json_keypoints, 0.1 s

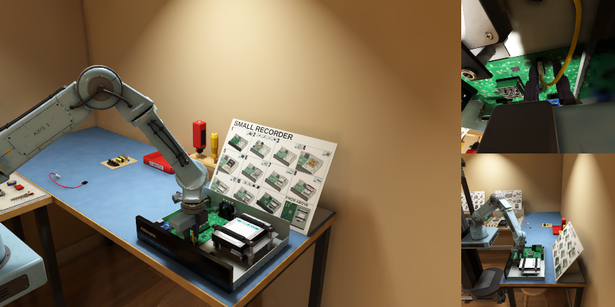R 531 -282 35, 1 0 -100, -100 0 -1, 22. Base. Camera -118 -935 656, 72 58 -37, 63 -78 2
{"arm": {"points": [530.6, -281.4, 155.2, 552.3, -281.7, 35.3, 510.3, -281.5, 35.1]}, "base": [0.0, 0.0, 0.000]}

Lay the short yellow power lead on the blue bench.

{"arm": {"points": [529.5, -281.2, 154.6, 551.3, -281.5, 34.7, 509.3, -281.4, 34.4]}}
